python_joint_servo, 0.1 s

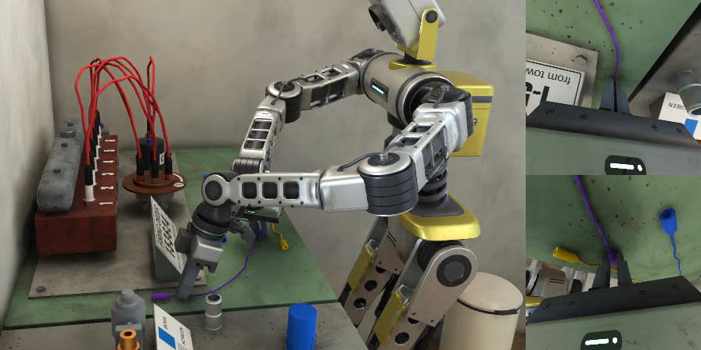R joints 80 -23 -108 46 -84 105 5, 375 66 16, -22 -48 -85, 91 -41 0, 12. L joints 76 52 -90 87 -113 63 -134, 553 308 16, 34 4 -94, -11 99 1, 2. Torso joints 433. Base. Camera 571 1270 608, -15 -92 -35, -99 14 4
right.servo_j([1.397, -0.407, -1.889, 0.810, -1.465, 1.841, 0.086])
right.gripper.move(0.012)
left.servo_j([1.318, 0.912, -1.579, 1.512, -1.977, 1.104, -2.331])
left.gripper.move(0.002)
torso.move(0.433)
base.move(0.000, 0.000, 0.000)

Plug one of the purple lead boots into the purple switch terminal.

right.servo_j([1.418, -0.404, -1.877, 0.824, -1.457, 1.852, 0.094])
right.gripper.move(0.000)
left.servo_j([1.331, 0.923, -1.572, 1.532, -1.969, 1.122, -2.324])
left.gripper.move(0.000)
